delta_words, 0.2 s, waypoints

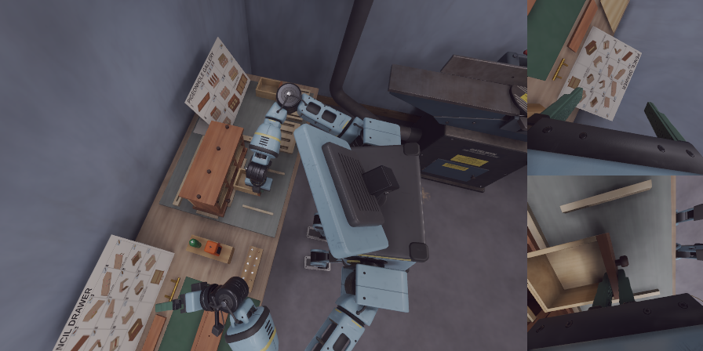R -51 1109 387, 1 100 1, 96 -1 -29, 12. L -288 840 -68, -87 46 -15, -45 -89 -8, 110. Base. Camera 1182, -3 92 38, 100 3 0

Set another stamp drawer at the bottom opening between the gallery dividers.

R left 4 up 1 tipaway 0 close 12 L right 0
